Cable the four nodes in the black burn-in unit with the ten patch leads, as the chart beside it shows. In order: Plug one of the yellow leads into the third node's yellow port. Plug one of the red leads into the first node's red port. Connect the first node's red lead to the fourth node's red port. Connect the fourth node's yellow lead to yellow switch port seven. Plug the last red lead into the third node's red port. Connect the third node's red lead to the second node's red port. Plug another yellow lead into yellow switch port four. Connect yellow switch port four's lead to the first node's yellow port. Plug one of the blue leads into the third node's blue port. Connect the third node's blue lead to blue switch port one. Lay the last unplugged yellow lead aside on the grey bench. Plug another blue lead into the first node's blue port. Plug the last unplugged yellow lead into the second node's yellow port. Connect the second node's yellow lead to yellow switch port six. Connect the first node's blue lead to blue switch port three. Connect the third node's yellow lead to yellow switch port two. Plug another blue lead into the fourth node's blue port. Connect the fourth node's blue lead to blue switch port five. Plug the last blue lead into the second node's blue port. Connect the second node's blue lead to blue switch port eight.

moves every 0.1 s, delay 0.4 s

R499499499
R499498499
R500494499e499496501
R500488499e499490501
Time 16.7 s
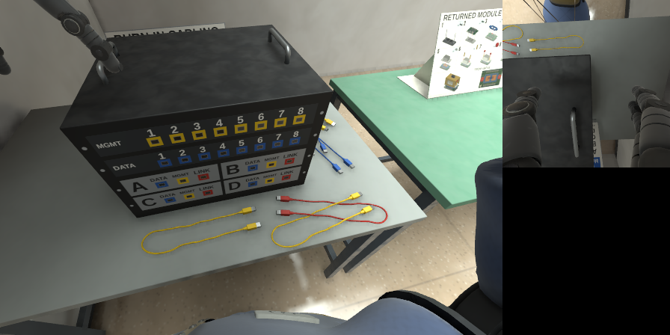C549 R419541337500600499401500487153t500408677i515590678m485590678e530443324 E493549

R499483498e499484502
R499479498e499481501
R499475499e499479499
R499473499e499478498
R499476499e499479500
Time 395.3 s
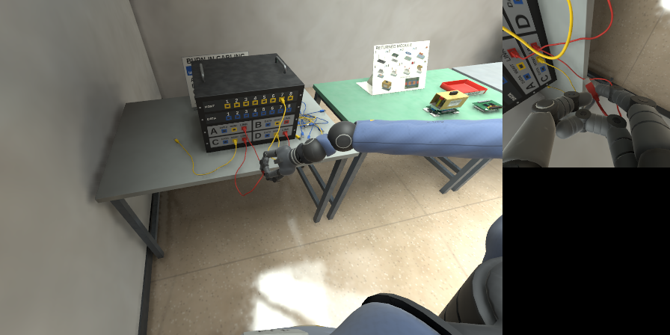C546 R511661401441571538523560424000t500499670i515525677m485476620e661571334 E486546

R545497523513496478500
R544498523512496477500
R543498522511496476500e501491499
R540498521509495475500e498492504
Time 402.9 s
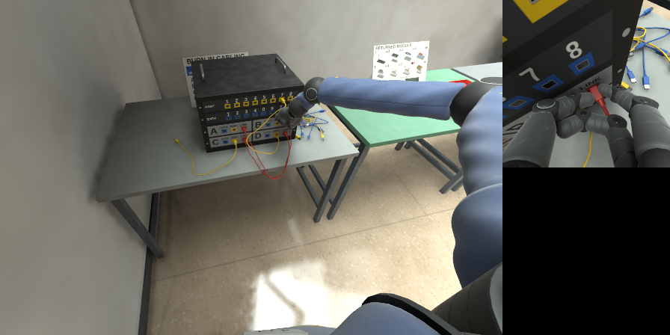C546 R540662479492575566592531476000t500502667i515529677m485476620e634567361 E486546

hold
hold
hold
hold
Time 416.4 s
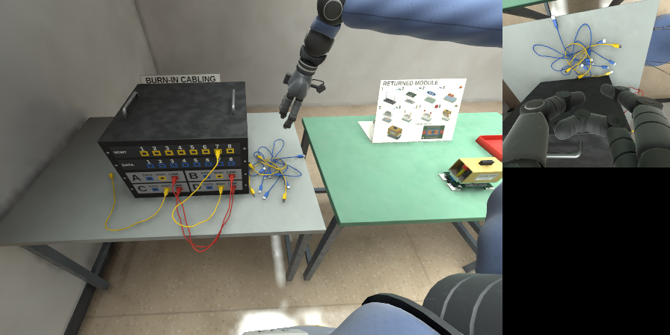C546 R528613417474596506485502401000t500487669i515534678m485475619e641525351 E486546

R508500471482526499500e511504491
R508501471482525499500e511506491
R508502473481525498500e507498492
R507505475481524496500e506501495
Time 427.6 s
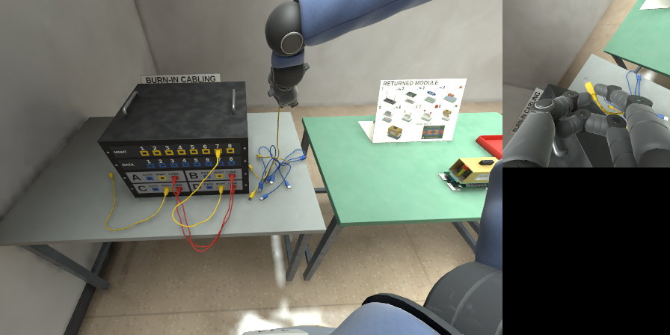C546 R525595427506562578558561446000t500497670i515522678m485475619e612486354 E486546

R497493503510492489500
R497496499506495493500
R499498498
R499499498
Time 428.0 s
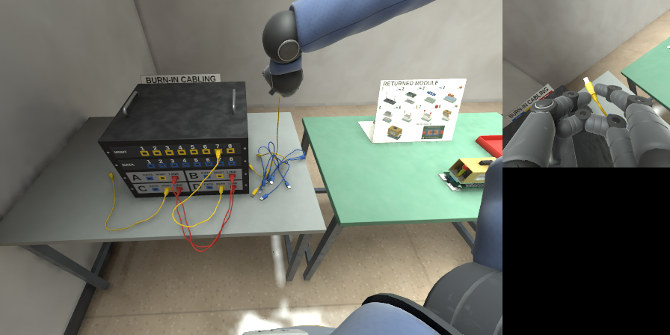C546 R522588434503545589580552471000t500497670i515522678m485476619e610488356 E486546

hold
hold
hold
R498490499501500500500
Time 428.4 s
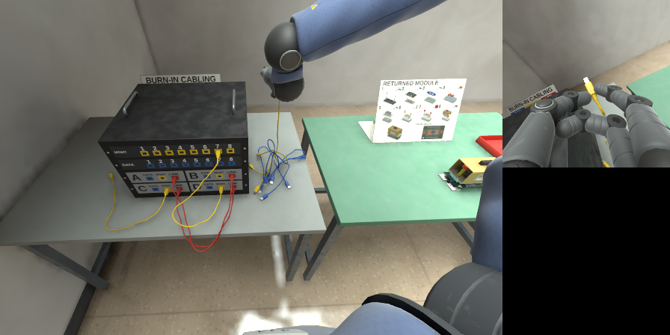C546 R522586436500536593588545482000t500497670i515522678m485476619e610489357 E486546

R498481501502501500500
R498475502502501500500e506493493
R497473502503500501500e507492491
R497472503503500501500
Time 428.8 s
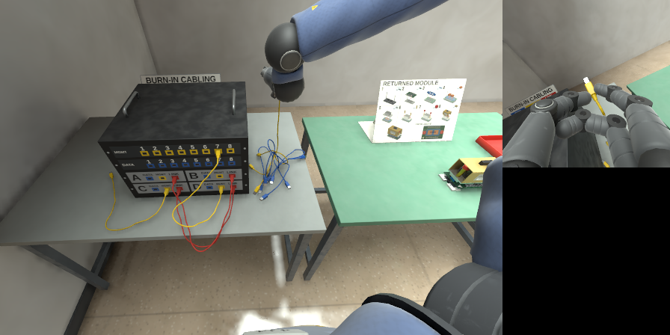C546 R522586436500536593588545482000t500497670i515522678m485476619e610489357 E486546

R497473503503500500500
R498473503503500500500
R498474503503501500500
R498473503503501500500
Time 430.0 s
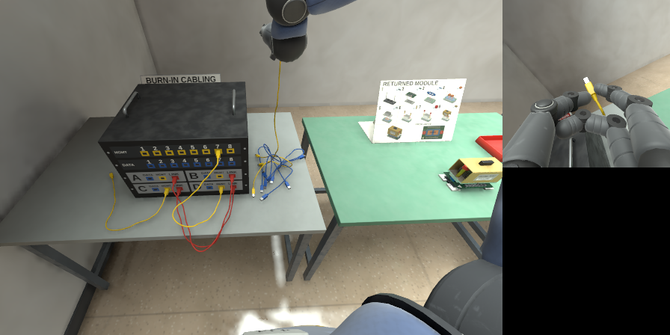C546 R520556442501525597587548486000t500497670i515522678m485476619e613478348 E486546

R498473502503500500500
R498475503503500500500
R498478502503500501500
R498487500
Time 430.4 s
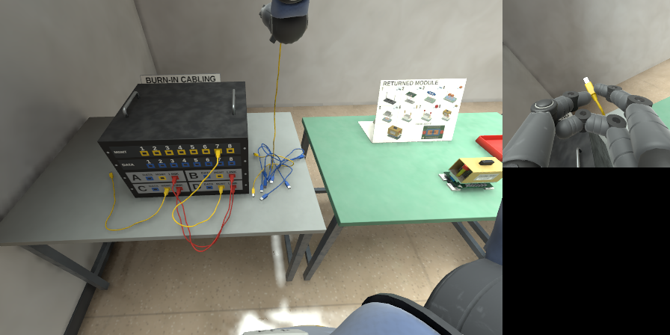C546 R520544444502522598586549488000t500497670i515522678m485476619e614474344 E486546

hold
hold
hold
hold
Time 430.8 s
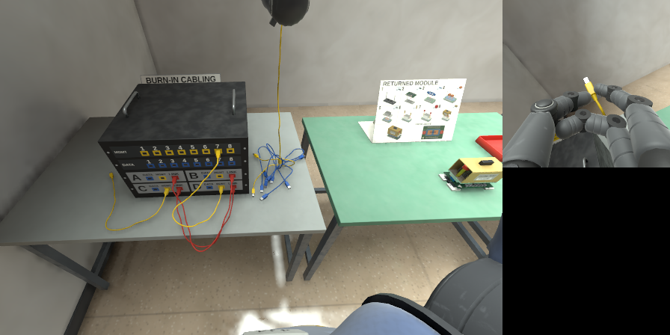C546 R519534446502518598586550489000t500497670i515522678m485476619e615473342 E486546

hold
hold
hold
hold
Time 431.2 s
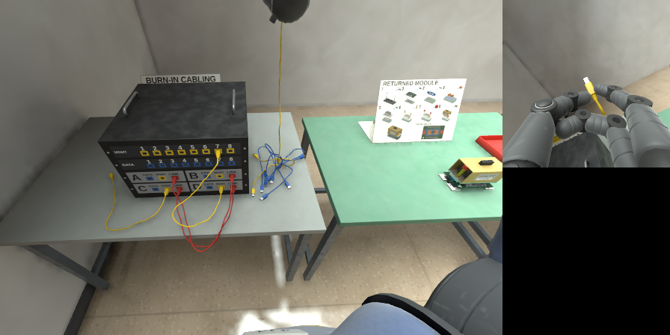C546 R519533446501517598586550490000t500497670i515522678m485476619e616472342 E486546

hold
R498498497
R499496497
R499492498
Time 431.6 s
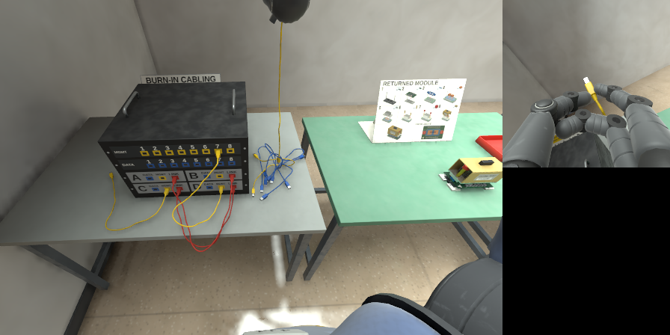C546 R519533446501517598586550490000t500497670i515522678m485476619e616472342 E486546

R500488498
R500485498e504497494
R500483498e504496493
R499482497500500499500e506498495
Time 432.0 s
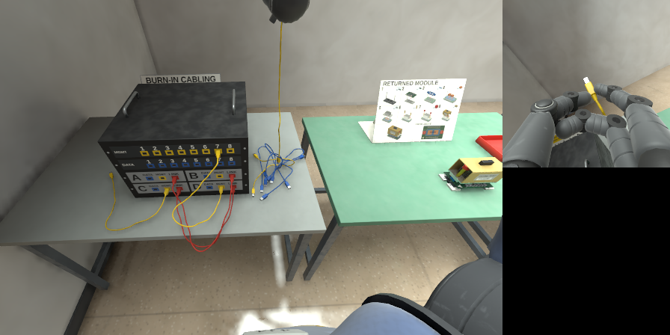C546 R519533446501517598586550490000t500497670i515522678m485476619e616472341 E486546

R501483497e508501495
R503482496
R504480494
R505476492
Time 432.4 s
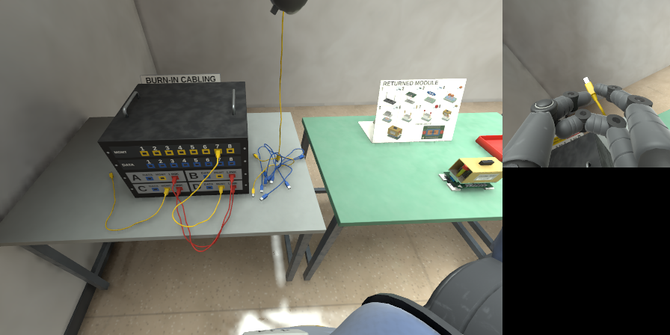C546 R520528446502517599586550490000t500497670i515522678m485476619e616470339 E486546

R507475491
R508475489500499500500
R509476488499498500500
R509478489498497501500e528508484
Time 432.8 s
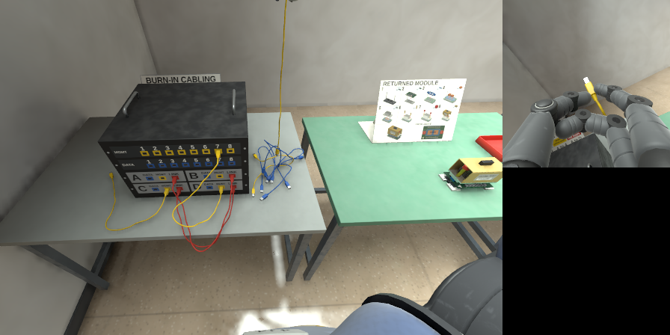C546 R521521445502517598586550490000t500497670i515522678m485476619e619469336 E486546

R508480490498496501500e530511484
R507483492498494501500e531516486
R506486492498494501500e531519488
R506488492498494501500e529520489
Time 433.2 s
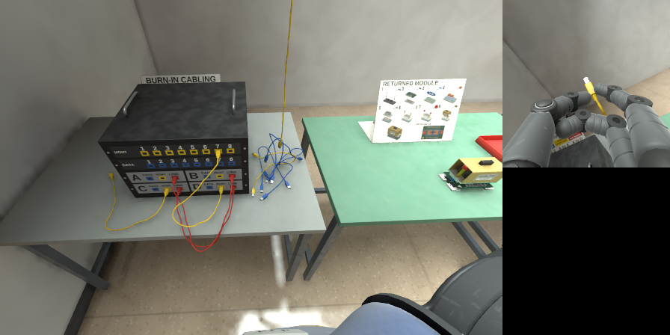C546 R525511442500518598586550491000t500497670i515522678m485476619e626468330 E486546

R506489491499495501500
R507490490
R506493490
R503495491
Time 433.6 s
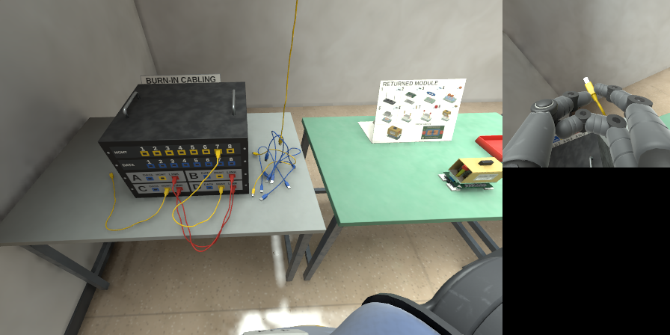C546 R528505439493521597586551495000t500497670i515522678m485476619e637472324 E486546

R501497494
hold
R499498498
hold
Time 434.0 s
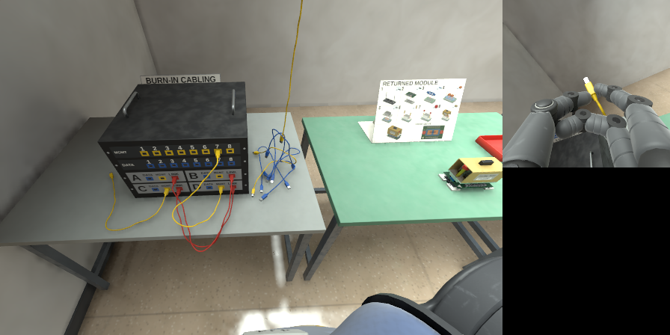C546 R531501435488522597586552498000t500497670i515522678m485476619e644476320 E486546

hold
hold
hold
R499498498
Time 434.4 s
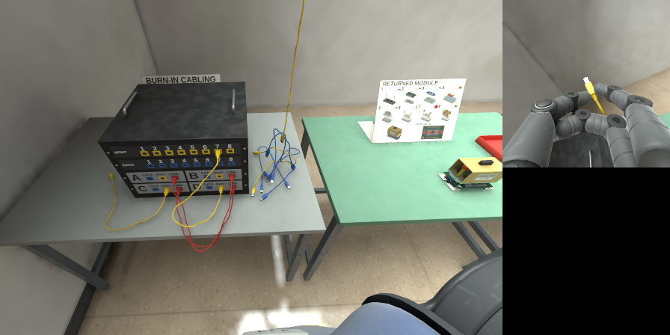C546 R532501434488522597586552498000t500497670i515522678m485476619e645477319 E486546

hold
hold
hold
hold
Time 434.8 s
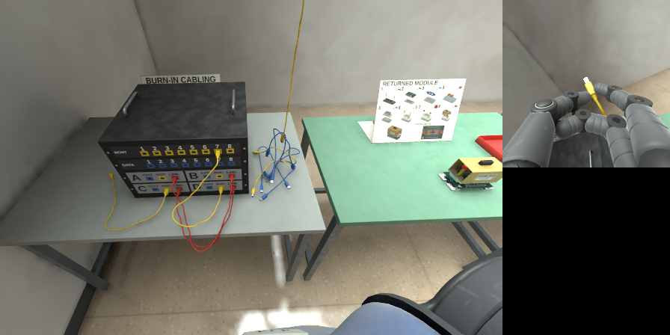C546 R532501434488522597586552498000t500497670i515522678m485476619e645477319 E486546

hold
hold
hold
hold
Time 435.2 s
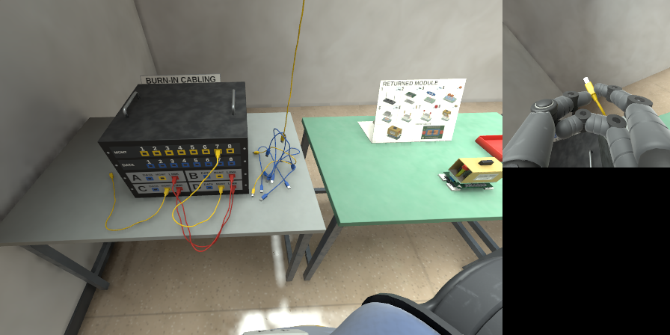C546 R532501434488522597586552498000t500497670i515522678m485476619e645477319 E486546

hold
hold
hold
hold
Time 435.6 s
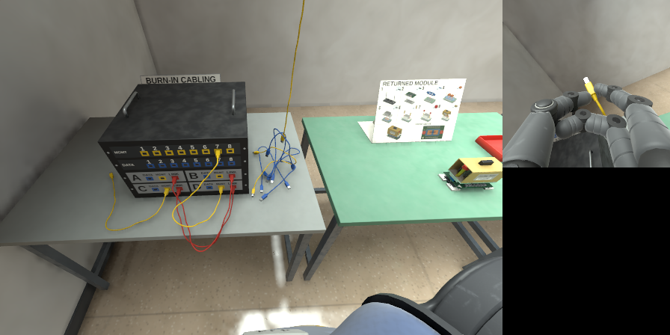C546 R532501434488522597586552498000t500497670i515522678m485476619e645477319 E486546

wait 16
R489508502
R479518507
R473528510e479497520
R475531509
R485533503
R495526502
R500490516500500500500e501506504
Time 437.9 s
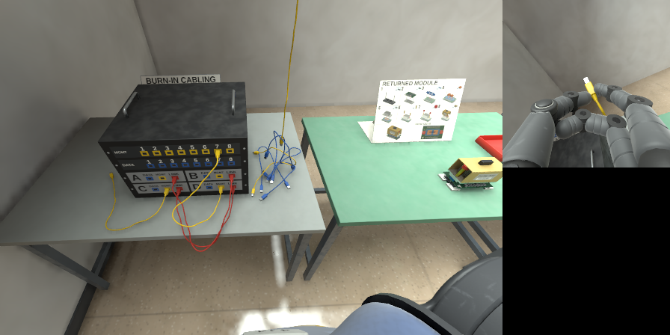C546 R526506437489522597586552498000t500497670i515522678m485476619e641476323 E486546

R499459526e498497499
R498482495e503498495
R498519462e509503494
R499500487e506504498
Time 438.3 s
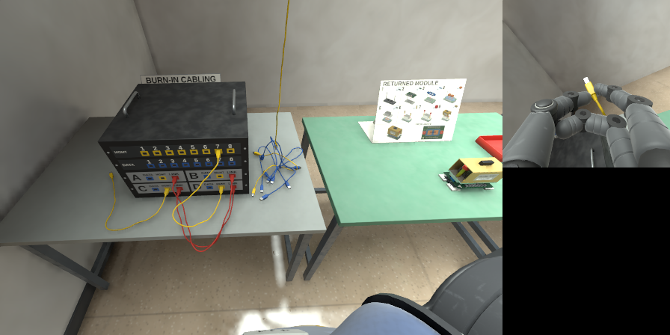C546 R522518440489522597586552498000t500497670i515522678m485476619e636476329 E486546

R499464528e499501503
R499486508e502502500
R499521467e509505495
R500499473e508501492
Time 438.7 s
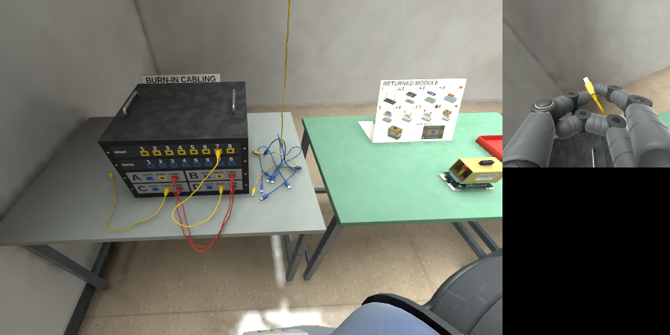C546 R521515437488522597586551499000t500497670i515522678m485476619e635474328 E486546

R499456506e501494494
R497444515e498491494
R497457506e499493493
R498472499
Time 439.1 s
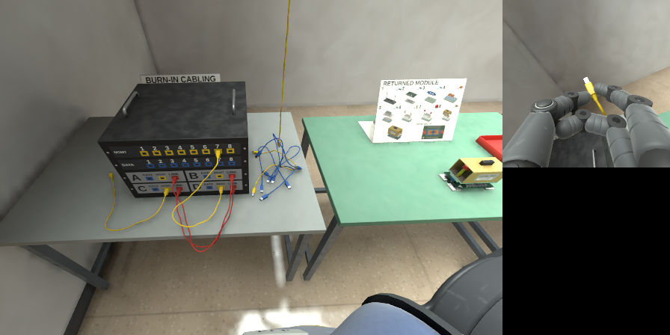C546 R522513436488522597586551498000t500497670i515522678m485476619e635474326 E486546

R499482497
R500490498
hold
hold
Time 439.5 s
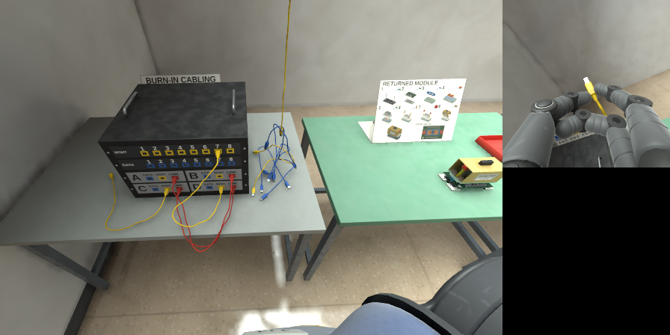C546 R521494441489523597586551498000t500497670i515522678m485476620e634469324 E486546

hold
hold
hold
R499498497
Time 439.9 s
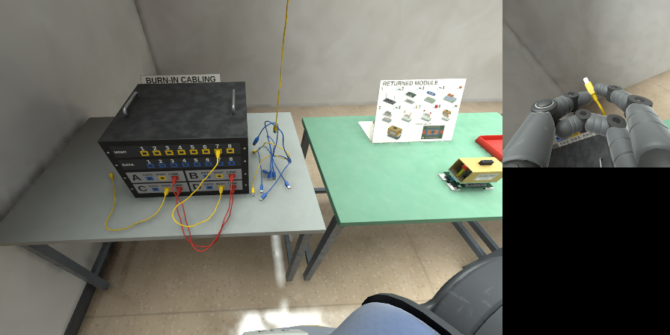C546 R522491441489522597586552498000t500498670i515522678m485476620e633468323 E486546

hold
hold
hold
hold
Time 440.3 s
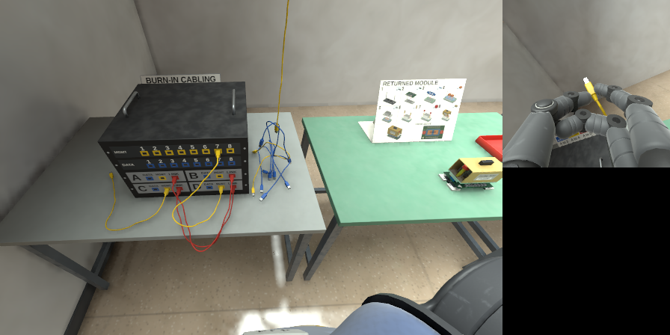C546 R521491441489522597586552498000t500498670i515522678m485476620e633468323 E486546

hold
hold
hold
hold
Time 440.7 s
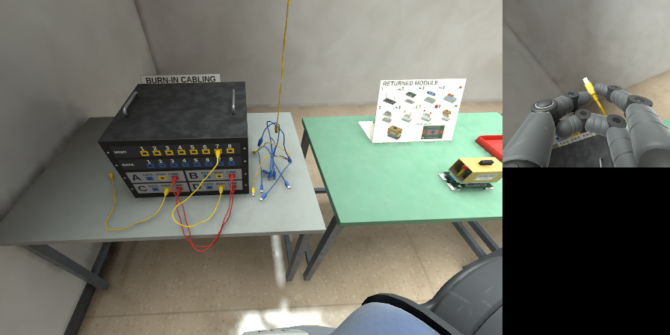C546 R521491441489522597586552498000t500498670i515522678m485476620e633468323 E486546

hold
hold
hold
hold
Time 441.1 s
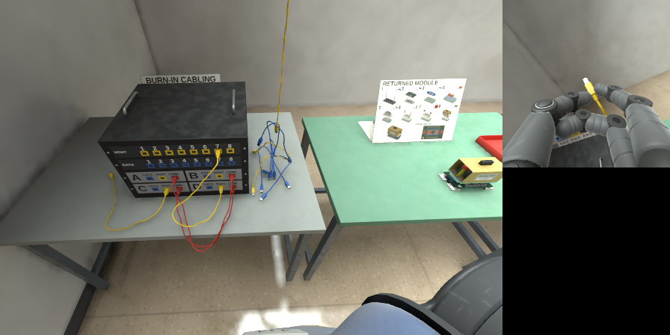C546 R521491441489522597586552498000t500498670i515522678m485476620e634468323 E486546

hold
hold
hold
hold
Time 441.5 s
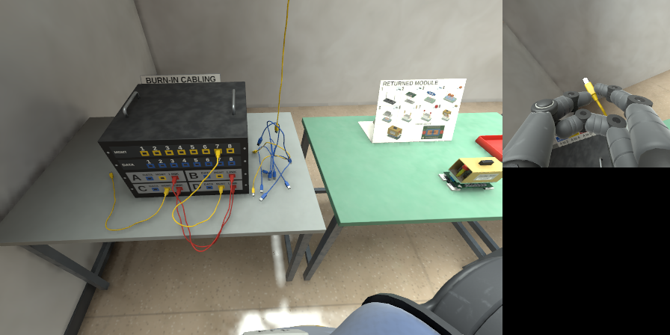C546 R521491441489522597586552498000t500498670i515522678m485476620e634468323 E486546

hold
hold
hold
hold
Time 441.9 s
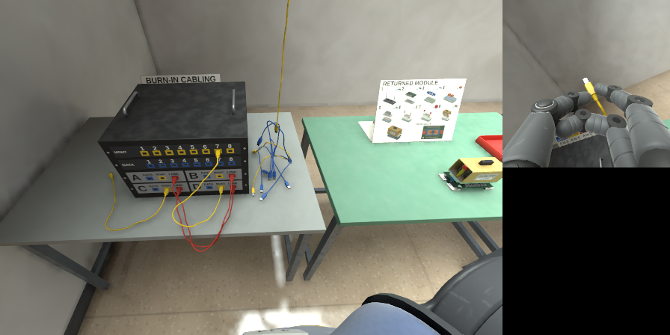C546 R521491441489522597586552498000t500498670i515522678m485476620e634468323 E486546

hold
hold
hold
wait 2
R499497498
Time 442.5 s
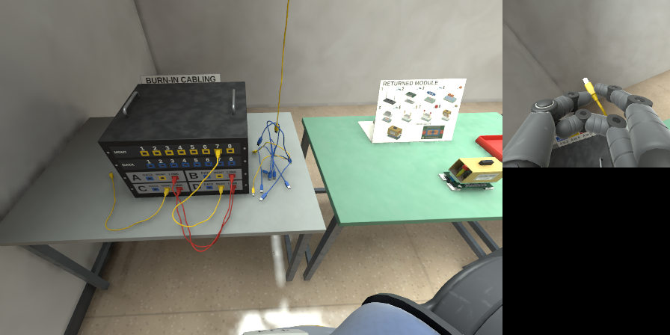C546 R521491441489522597586552498000t500498670i515522678m485476620e634468323 E486546

R499490500
R498483501
R498477502501500500500
R498474503e500497497
R499473503502500500500e499496497
R499473502e499497498
R499474502e499498499
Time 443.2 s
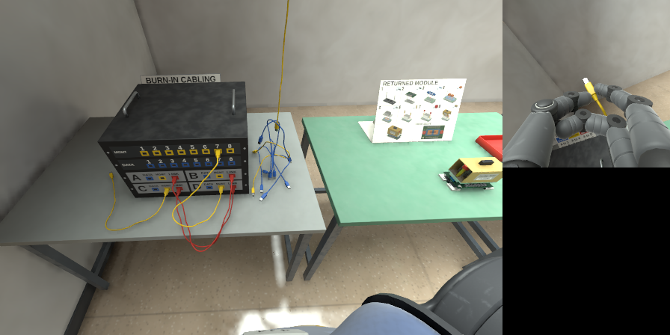C546 R521487442489522597586552498000t500498670i515523678m485476620e633468323 E486546

R499473503501500501500e498498499
R498474503502500501500e498498499
R498474503
R498474503
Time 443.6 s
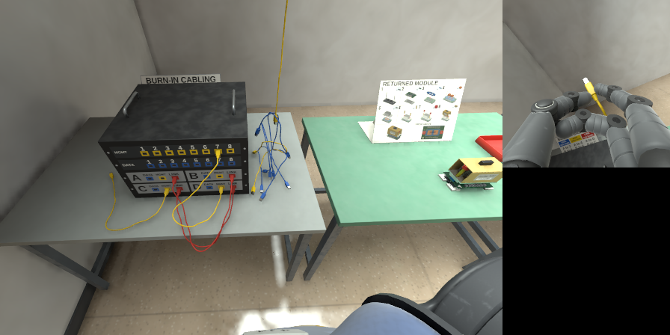C546 R521477444489520597586552499000t500498670i515523678m485476620e632465321 E486546

R499474503502500500500
R499476502
R499479502
R498487500
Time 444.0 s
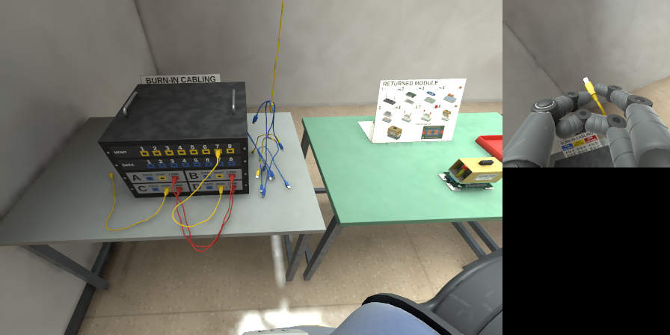C546 R521467446489519598585552500000t500498670i515523678m485476620e629462320 E486546

R498495498501501500500
R499498498
hold
hold
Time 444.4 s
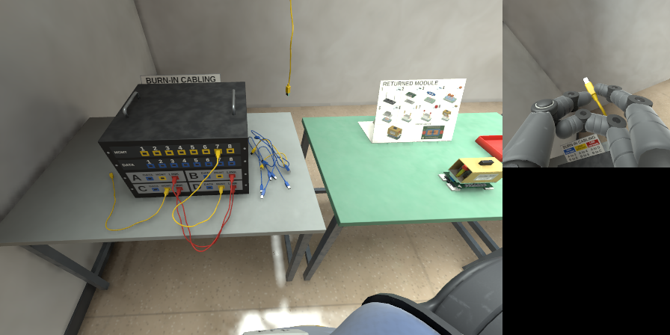C546 R521457449489518598585553500000t500498670i515523678m485476620e628460320 E486546

hold
hold
hold
hold
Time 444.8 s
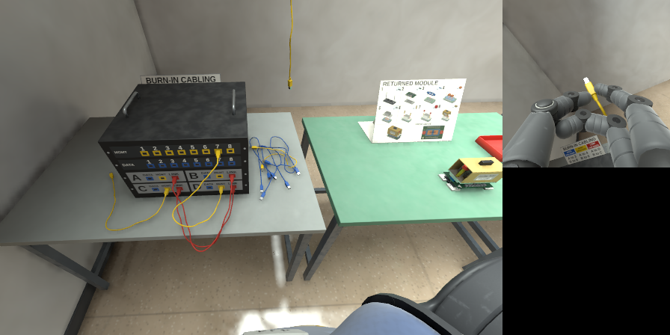C546 R521456449489517598585553500000t500498670i515523678m485476620e627460320 E486546

hold
hold
hold
hold
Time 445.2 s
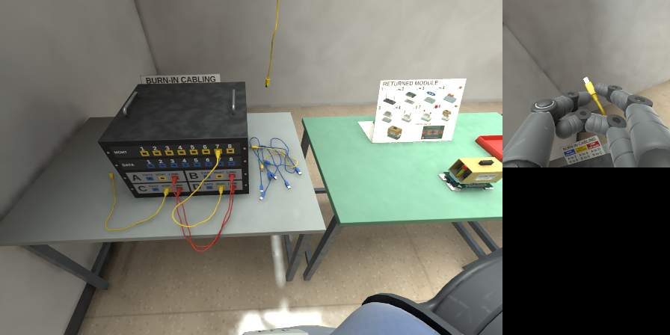C546 R521456449489517598585553500000t500498670i515523678m485476620e627460320 E486546

hold
hold
hold
hold
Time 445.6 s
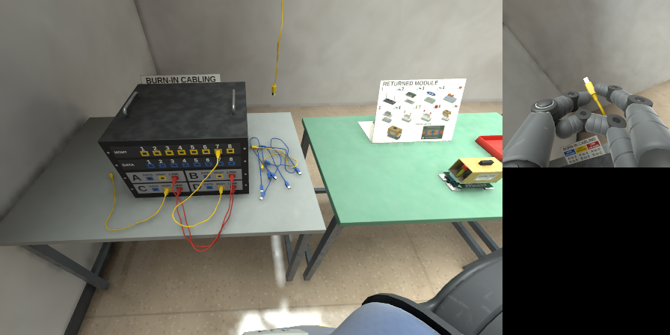C546 R521456449489517598585553500000t500498670i515523678m485476620e627460320 E486546

hold
hold
hold
hold
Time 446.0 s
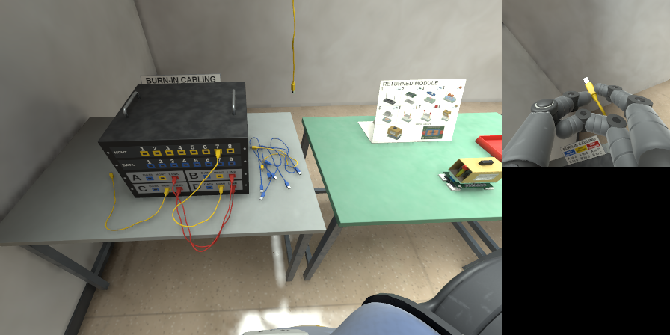C546 R521456449489517598585553500000t500498670i515523678m485476620e627460320 E486546

hold
hold
hold
hold
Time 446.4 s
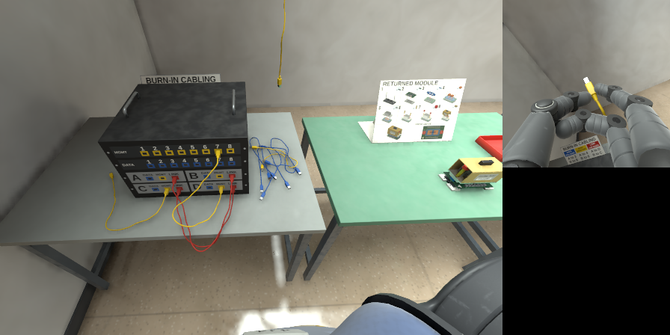C546 R521456449489517598585553500000t500498670i515523678m485476620e627460320 E486546

hold
hold
hold
hold
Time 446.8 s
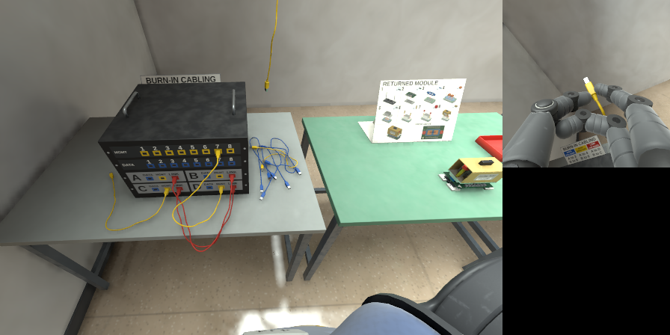C546 R521456449489517598585553500000t500498670i515523678m485476620e627460320 E486546

hold
hold
hold
hold
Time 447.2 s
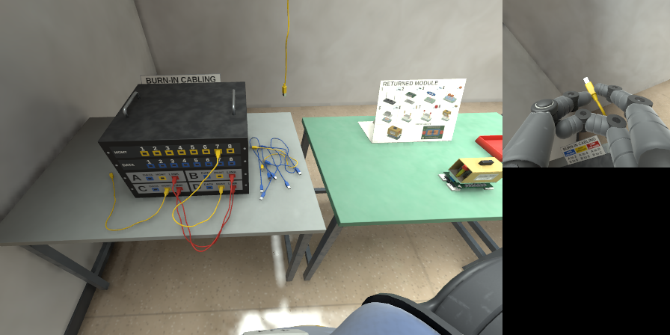C546 R521456449489517598585553500000t500498670i515523678m485476620e627460320 E486546

hold
hold
hold
hold
